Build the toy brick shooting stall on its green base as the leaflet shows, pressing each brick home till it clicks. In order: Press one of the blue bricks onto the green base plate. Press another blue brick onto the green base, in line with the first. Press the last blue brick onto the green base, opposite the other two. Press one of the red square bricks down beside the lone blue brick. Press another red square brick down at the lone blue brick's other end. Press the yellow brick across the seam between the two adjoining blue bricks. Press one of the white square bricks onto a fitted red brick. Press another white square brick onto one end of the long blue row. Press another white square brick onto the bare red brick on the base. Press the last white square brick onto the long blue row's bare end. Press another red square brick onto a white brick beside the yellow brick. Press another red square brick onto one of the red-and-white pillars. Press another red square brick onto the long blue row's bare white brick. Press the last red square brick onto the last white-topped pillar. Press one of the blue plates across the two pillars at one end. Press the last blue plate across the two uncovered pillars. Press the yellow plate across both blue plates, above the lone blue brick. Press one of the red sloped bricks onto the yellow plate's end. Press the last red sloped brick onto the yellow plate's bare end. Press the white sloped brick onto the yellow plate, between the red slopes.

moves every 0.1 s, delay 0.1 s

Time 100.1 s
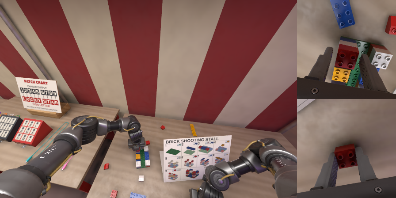C540 R564703264499600500597501476030e620608292 L476692330500600501599500512046e425596312 E494540

R472470506 L489474480499503500500e480484505
R463470510 L482480467499504500500e474485503
R456475515500499498500e408497557 L476490458499505500500e472490500
R452480517500498498500e401486552 L474498454499506500500e473497496
R450485518500494498500e405475543 L475504453499506500500
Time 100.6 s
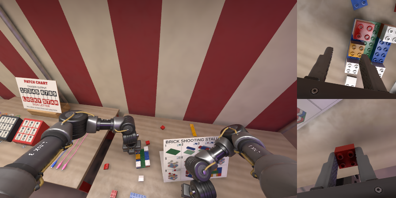C540 R547690269499600500597501477030e585606316 L469683316500600500600500506046e413590312 E494540

R449487517500491499500e417472530 L476505452499506500500
R448489517500489500500e435475517 L476505452500506500500
R448489516500489500500 L476505452500506500500
R449489518500489500500e452476507 L476505453500506501500
R450489521500489500500e456471507 L476505454499506501500
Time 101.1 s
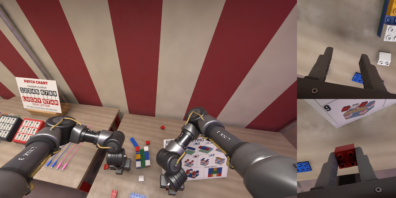C540 R521684278500600500600500494030e551594326 L457686291500600501600500495046e401595306 E494540

R452490527500489501500e467472505 L477506456499506500500
R457492533500489501500 L479507460499505500500
R464495540500492501500 L484509469500504500500
R470496547500495501500 L490510479500503500500
R478498551e504490504 L495508490
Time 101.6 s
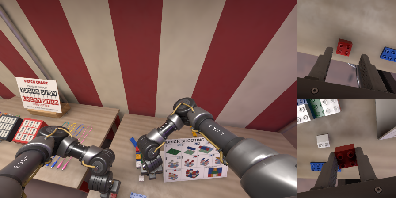C540 R498680295500600500599500511030e542582328 L446690272500600500599500486046e394603299 E494540

R483499554e504492503
R489500555
R495500555501500500500
R500504551
R504510544
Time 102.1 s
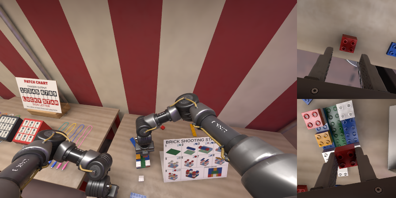C540 R492680322500600500599500512030e543579329 L445691270500600500599500485046e393603297 E494540

R504518530
R503521515
R501514505
hold
R500500499
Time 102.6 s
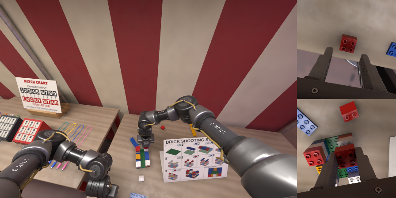C540 R493687334500600500599500512030e543582328 L445691270500600500599500485046e393603297 E494540

hold
R500501499
R500509499
R500516499
R501515500501500500500
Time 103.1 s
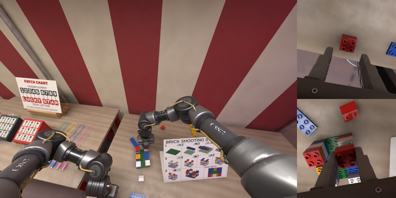C540 R493690333500600500599500512030e542585327 L445691270500600500599500485046e393603297 E494540

R501509500 L500501499
R500505500 L501510500
R500505500 L502520501
R500508500 L502526501
R500511500 L501525501
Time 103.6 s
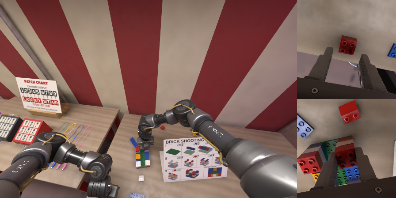C540 R493693334500600501599500512030e541587327 L446697270500600500599500485046e391608294 E494540

R500506500 L500520502
R500502499 L500516502
R500501499 L500509501
hold
hold
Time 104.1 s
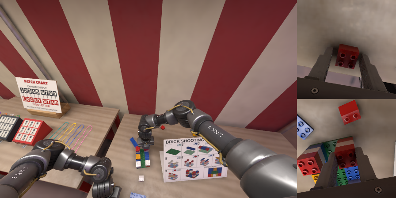C540 R493694333500600501599500512030e542587326 L446705270500600500599500485046e391611290 E494540

hold
hold
R500501500
L501500499
hold
hold
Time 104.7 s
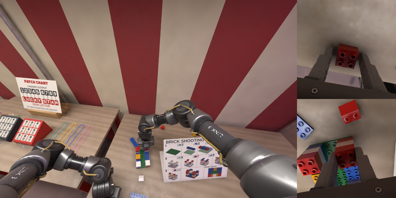C540 R493694333500600501599500512030e541587327 L446705270500600500599500485046e391611291 E494540

hold
R500501500500500500516 L500500500500500500460
L500500500500500500460
L500500500500500500460
L500499500500500500461
hold
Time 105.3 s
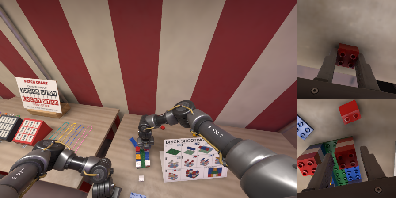C540 R493694333500600501599500512046e541587326 L446705270500600500599500485030e391611290 E494540

L500500500
R501493501 L501494501
R502483502499500500500 L503482503500499500500
R506474508 L509472509500497501500e516485522
R512471517 L517469518500495501500e526481529
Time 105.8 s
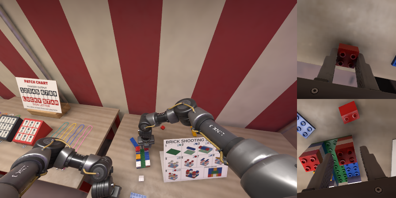C540 R495686336500600500599500512046e544583329 L449697273500600500599500488030e394608295 E494540

R517474526 L525472526500494501500e532479531
R521480533 L530477532500493500500e537472533
R522485535 L532482535500493500500e537472529
R521490533 L533485536500493500500e533478521
R518493528 L534486536500493500500e531482516
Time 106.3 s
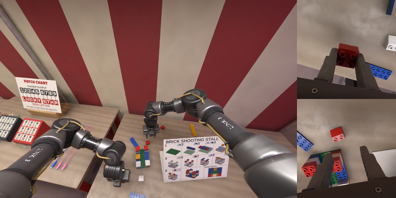C540 R505678352500600500599500512046e551574332 L464686290500600500600500501030e410595309 E494540

R514494523 L534487536500493500500e533475518
R509496515 L532491534500493500500e532477515
L530496532500494500500
L524503525500495500500
L515511516
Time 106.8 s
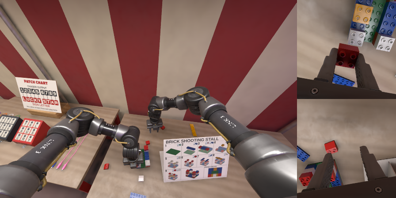C540 R508676357500600500599500512046e552573332 L478683305499600500599501511030e425587315 E494540

L506513507
L502508502
hold
L500500500
hold
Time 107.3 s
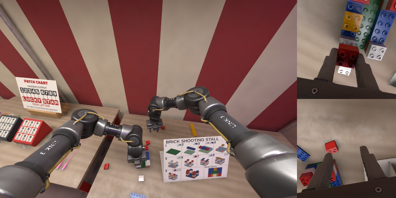C540 R508676357500600500599500512046e553573332 L480687307500600500599500512030e427590314 E494540

hold
L499509500
L499516500
L500515500501499499500
L500509500
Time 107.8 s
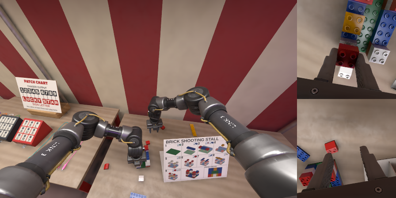C540 R508676357500600500599500512046e553573332 L480692307500600501599500512030e427593313 E494540

L500506499500500500500
L500505500
L500508500
L500511500
L500505500
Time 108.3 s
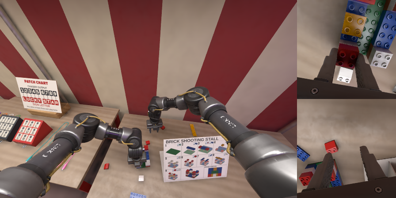C540 R508676357500600500599500512046e553573333 L480694308500600500599500512030e428594313 E494540

L500501500
hold
L500500500
hold
hold
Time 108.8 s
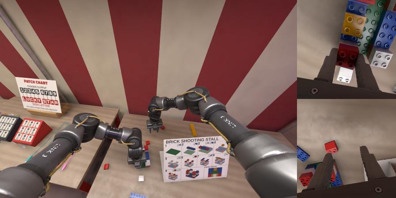C540 R508676357500600500599500512046e553573332 L480693307500600500599500512030e427594313 E494540

L500500500500500500516
hold
hold
hold
L500498499
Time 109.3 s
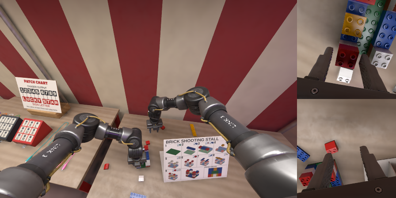C540 R508676357500600500599500512046e553573332 L480693307500600500599500512046e427594313 E494540

L500487497
L500475494
L501467485
L501466474e504480508
L502469467e513476509
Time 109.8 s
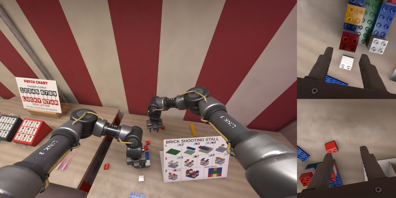C540 R508676357500600500599500512046e553573332 L480681301500600500599500512046e427587315 E494540

L502476464e519478508
L502483468e521481506
L502489476e518484505
L501494487e512489503
hold
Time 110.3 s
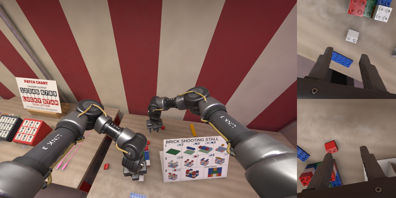C540 R508676357500600500599500512046e552573332 L481673287500600501599500512046e436578318 E494540

L500500499
hold
B501500501
B509500509
B523500523
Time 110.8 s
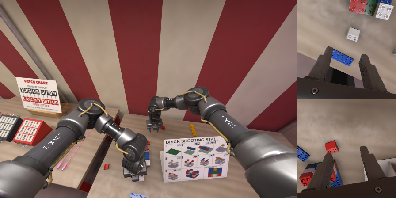C540 R508676358500600500599500512046e553573333 L481672288500600501599500512046e437578319 E494540

L498501502 B535501535
B536501536
R497503505 B526501525
hold
R503495492
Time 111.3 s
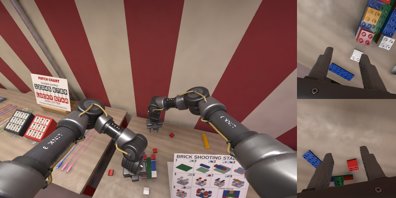C541 R509678354501600499599500512046e554572326 L482673284500600499599500512046e438578312 E494540

L505497487
hold
hold
hold
hold
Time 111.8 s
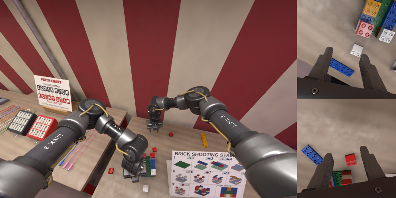C540 R508676358500600501599500512046e553573334 L481672288500600501599500512046e437578320 E494540

hold
hold
hold
R514500498501509500500 L487500489
R528508505500519500500 L470503487
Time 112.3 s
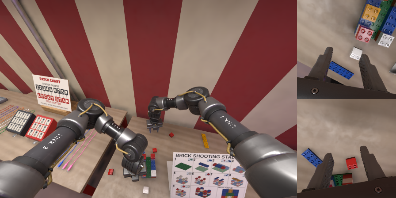C540 R512677359500600501600500504046e554573334 L477673286500600501599500512046e435579320 E494540

R541514510499528500500 L457506485
R547515511499533500500 L453506482
R551514509500534500500 L453505478
R553513507501535500500 L455505477
R550513507501534500500 L462504481
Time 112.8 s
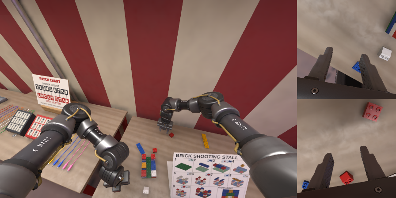C540 R537684363500600500585500447046e574580331 L454676275500600500599500512046e415584315 E494540

R544514508500531500500 L472503487e474504493
R535517507500525500500 L484502494
R524516505500519500500
R512510502500510500500 L500500500
R505503500500504500500
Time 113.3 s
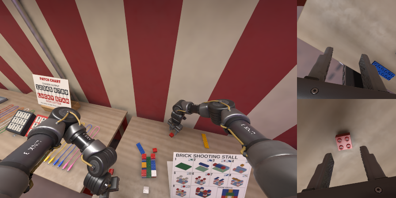C540 R550691365500600500562500421046e582586326 L448676272500600500599500512046e407585312 E494540

hold
hold
hold
hold
R500500501
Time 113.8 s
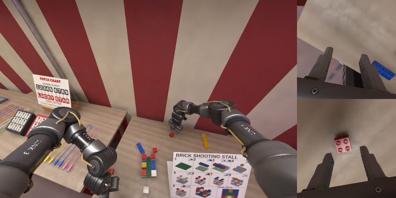C540 R551691365500600500561500421046e583586327 L449676272500600500599500512046e408585313 E494540

L500500501
R499499501
hold
hold
hold
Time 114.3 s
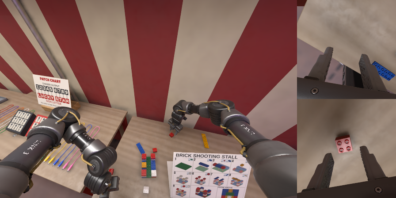C540 R550691365500600500562500421046e582586327 L449676273500600500599500512046e408585313 E494540

R499510501
R498521502
R497526501500499500500
R497525502
R498521501
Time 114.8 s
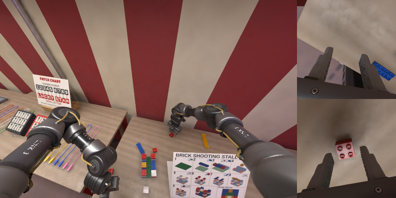C540 R549702366500600500562500422046e575593325 L449676273500600500599500512046e408585313 E494540

R500515500
R501508500
hold
hold
hold
R500500500501500500460
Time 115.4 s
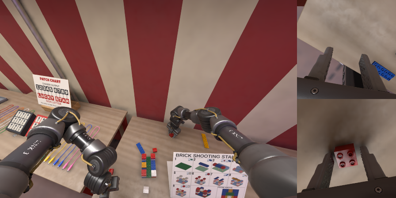C540 R549705366500600500562500422046e572596325 L449676273500600500599500512046e407585313 E494540

R500500500500500500460
R500500499500500500460
R500499499500500500468
R500499500
hold
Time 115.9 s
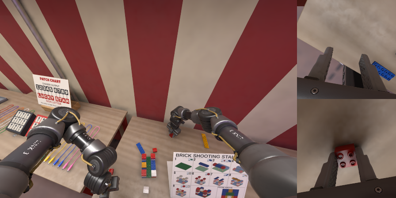C540 R549705366500600500562500422030e573596325 L449676273500600500599500512046e407585313 E494540

R497494496
R493482490
R488471482e524478506
R482466473
R475469465
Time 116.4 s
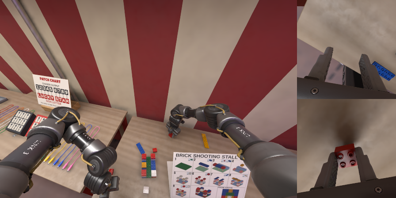C540 R544694359500600501562501422030e581588326 L448676273500600500599500512046e407585313 E494540

R469477460
R466484458
R464488458
R464491459499494500500
R466493461499482499500
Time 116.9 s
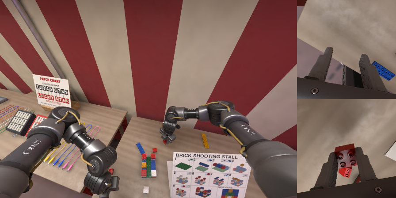C540 R527685338500600501564501424030e580587327 L449676273500600500599500512046e407585313 E494540

R468494463500472499500e473496506
R469494465500466500500
R471494466499465500500
R473495464499464500500
R477495461500467500500
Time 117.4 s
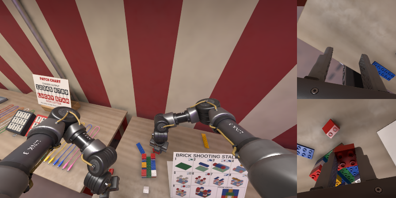C540 R512682320500600500596500472030e565586329 L449676273500600500599500512046e408585313 E494540

R481495457500471500500
R488497454500479500500
R495502452e475504497
R500509461e477502497
R501517477e486509495 L500500500
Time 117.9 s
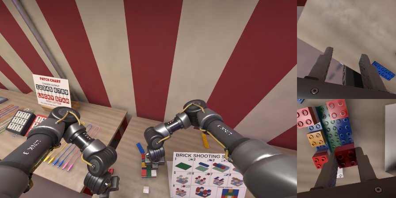C540 R506683297500600501600500502030e552588328 L449676273500600500599500512046e408585313 E494540

R501517490499500499500e496513494
R501510497
hold
hold
hold
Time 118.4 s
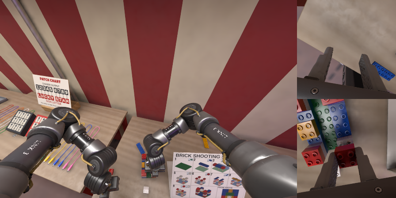C540 R506688294501600500600499502030e550592326 L448677273500600500599500512046e407585313 E494540

hold
R500508501
R500515501500500501500
R500514501
R500509500
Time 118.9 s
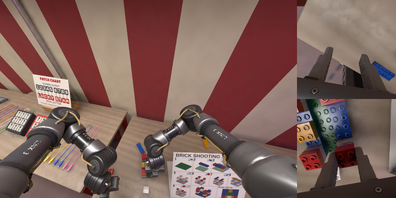C540 R506692295500600500600500502030e552595325 L448677273500600500599500512046e407585313 E494540

R499505500
R499505500
R500508500
R500511500
R500506500
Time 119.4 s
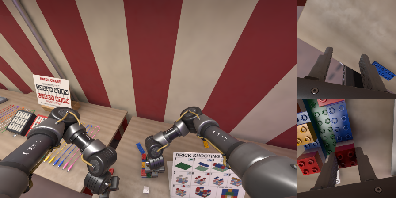C540 R506694295500600500600500502030e552596325 L448677273500600500599500512046e407585313 E494540

R500502500
R500501500
hold
hold
R500501500500500500516
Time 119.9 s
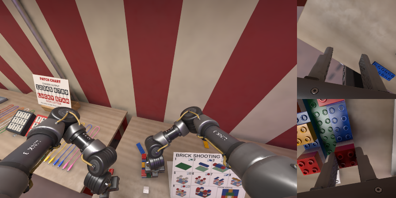C540 R506694295500600500600500502030e552596325 L448677273500600500599500512046e407585313 E494540

hold
hold
hold
hold
hold
R500497500 L502501499500498500500
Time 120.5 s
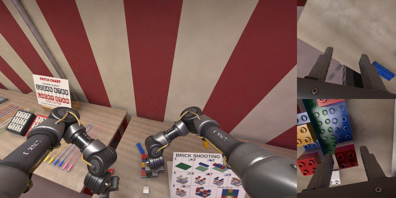C540 R506694295500600500600500502046e552596325 L448677273500600500599500512046e407585313 E494540

R500486501 L511504494500491500500
R500474506 L521507489500483500500
R498472521 L531510484500475500500
R499479536 L536511481500471500500
R506491546500502500500e516479509 L538512480500469500500
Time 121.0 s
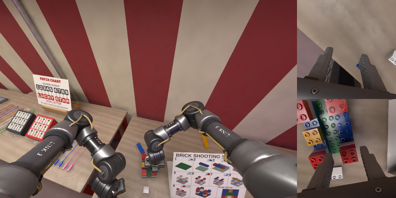C540 R506684303500600500600500503046e554587329 L460681267500600500590500544046e425592313 E494540

R516499548500503500500 L538512480500468500500
R530500541500504500500 L538513480500467500500
R542497530500504500500 L538513480500468500500
R550494521500504500500 L537513481500470500500
R553493516500504500500 L534513482500472500500e534515483
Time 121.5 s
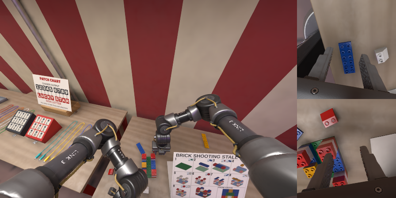C540 R525682322500600500600500495046e573580330 L481688256500600500548500588046e449602307 E494540

R553493515500505500500 L525514486500476500500e524514485
R553495515501505500500 L516514491500482500500
R552498516500504500500 L507509496500490500500
R552500517500504500500e544489485 L503503499
R552502518500504500500e540490484
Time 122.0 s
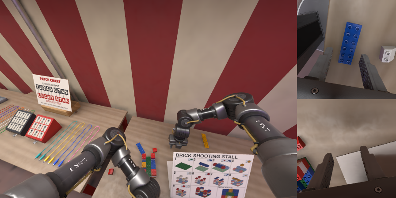C540 R550680330500600500599500488046e599574324 L488692252500600500527500596046e456607302 E494540

R553503517500504500500e537492483
R553505517500504500500
R551505518
R552505518
R551505518
